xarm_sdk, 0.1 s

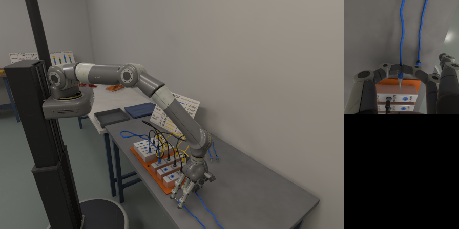R 615 -439 923, -2 -1 -100, -94 -35 2, 0, tips 0 -14 158, 30 102 173, 0 8 161, -30 99 175. Base. Camera 325 -1071 1619, 24 88 -41, 97 -26 3
arm.set_servo_cartesian([615.0, -438.8, 922.9, 178.6, 0.1, -69.6])
arm.set_gripper_position(0)
arm.move_thumb(0.0, -13.6, 158.2)
arm.move_index(30.3, 102.0, 173.3)
arm.move_middle(0.0, 8.3, 160.7)
arm.move_ring(-30.3, 99.2, 174.6)
base.move(0.0, 0.0, 0.0)

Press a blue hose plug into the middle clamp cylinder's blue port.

arm.set_servo_cartesian([614.7, -438.1, 937.9, 178.5, 0.3, -69.6])
arm.move_thumb(0.0, 3.3, 147.0)
arm.move_index(30.3, 99.1, 174.3)
arm.move_middle(0.0, -17.0, 142.1)
arm.move_ring(-30.3, 96.9, 175.6)
